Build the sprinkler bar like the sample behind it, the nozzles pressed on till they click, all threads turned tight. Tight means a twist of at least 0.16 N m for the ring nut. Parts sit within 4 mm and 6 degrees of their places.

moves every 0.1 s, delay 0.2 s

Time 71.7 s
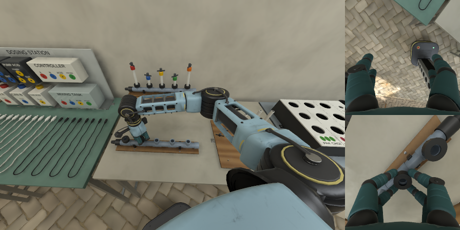C547 R461629329500600500434500575018t519483631i519518631m481516631r481485630e538569328 L385581244500600500587500548112t519566631i519434631m481434631r481566631e387553172 E471547

R502499499500525501500r500513496
R502499499500549501500m500487495
R502499499500568500500e500510497
R502499499500577500500t499509497i500482493m500486495r500513495
R501499499500580500500t499511496i500480491m500484493r500516493
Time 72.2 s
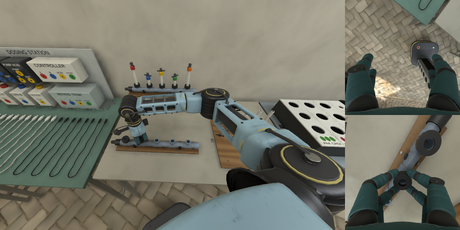C547 R461629329500600500459500591015t519486630i519516630m481514630r481487630e538570328 L386581244500600500587500548112t519566631i519434631m481434631r481566631e387553172 E471547

R501499500500581500500t499512495i500477490m500482492r500518492
R502499499500582500500t499513494i500477489m500481491r500519490
R502499500500582500500t499513495r500519491
R502499500500582500500
R502499500500582500500
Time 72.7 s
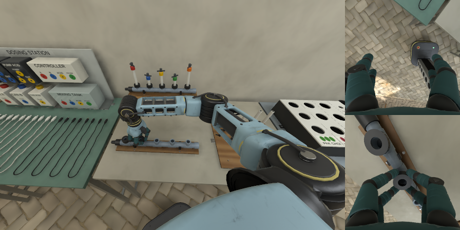C547 R461630329500600500562500578013t519486630i519515630m481512630r481487630e538574327 L386581244500600500587500548112t519566631i519434631m481434631r481566631e387553172 E471547

R502499500501582500500
R502499500501582500500
R502499500501582500500
R502499500500582500500e497514494
R502499500500582500500
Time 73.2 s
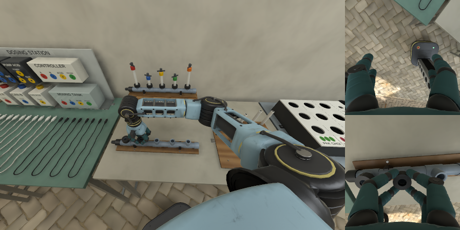C547 R461630329500600500598500478013t519486630i519515630m481512629r481487630e538578326 L386581244500600500587500548112t519566631i519434631m481434631r481566631e387553172 E471547

R502499500500582500500
R502499500500582499500
R503499500500582500500
R503499500500582500500
R503499500500578500500t499510496i500483493m500487494r500515493
